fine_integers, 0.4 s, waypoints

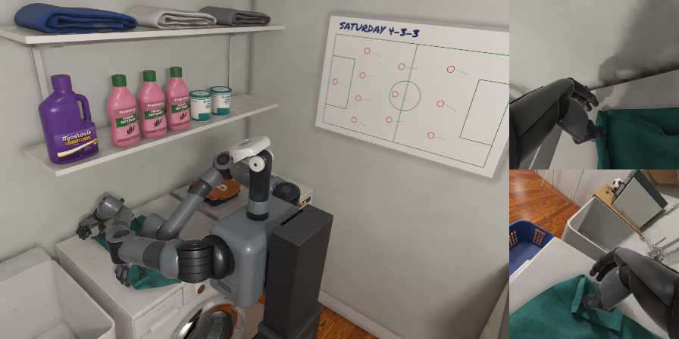R 454 201 28, 0 3 -100, 13 99 3, 40, tips 17 18 124, 26 75 125, 6 75 125, -15 75 121. L 802 169 34, 8 -2 -100, -87 -49 -6, 41, tips 16 -18 123, 26 -76 125, 6 -76 125, -15 -76 121. Base. Camera -490 715 1013, 55 -70 -45, -77 -64 6
45437,20129,2795,-2089,-31306,-450,4014,1696,1833,12387,2612,7528,12471,560,7466,12492,-1510,7501,12093,80199,16932,3407,-26871,15824,-1232,4134,1635,-1807,12336,2616,-7571,12480,560,-7612,12466,-1519,-7615,12111,0,0,0

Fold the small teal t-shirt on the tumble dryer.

45404,20317,1418,-2061,-31338,139,4022,1701,1813,12388,2565,7536,12467,560,7471,12488,-1472,7480,12088,80275,17023,2102,-27136,15654,-1074,4126,1644,-1804,12338,2607,-7581,12479,560,-7617,12462,-1512,-7628,12111,5,1,2
